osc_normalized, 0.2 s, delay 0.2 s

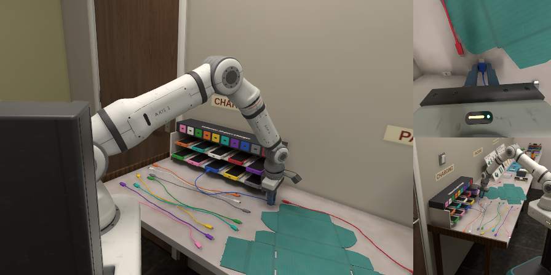R 261 -634 16, 12 -15 -98, -62 76 -19, 20. Base. Camera -480 -135 537, 91 -26 -31, -25 -97 7

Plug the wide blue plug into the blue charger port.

[-0.005, 0.011, -0.002, 0.020, 0.011, 0.000, 0.76, 0.000, 0.000, 0.000]
